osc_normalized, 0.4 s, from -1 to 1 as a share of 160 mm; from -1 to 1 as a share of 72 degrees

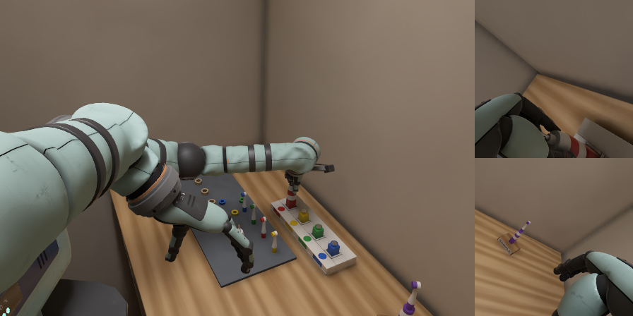R 342 33 1205, 0 0 -100, 100 0 0, 81, tips 13 -10 103, 18 89 104, 3 90 105. L 482 603 900, 0 1 -100, 25 -97 -1, 13, tips 13 -20 105, 13 -57 106, 6 -36 62. Base. Camera 423 -310 1586, -9 84 -54, 99 10 -2

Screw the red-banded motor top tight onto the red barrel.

[-0.002, 0.002, 0.001, 0.000, 0.000, 0.000, -1.00, 0.000, 0.000, 0.000, 0.000, 0.000, 0.000, 0.000, 0.000, 0.000, 0.003, -0.007, -0.001, -0.002, 0.001, -0.596, 1.00, 0.006, -0.075, -0.025, 0.009, 0.055, -0.018, 0.000, -0.001, -0.029, 0.000, 0.000, 0.000]
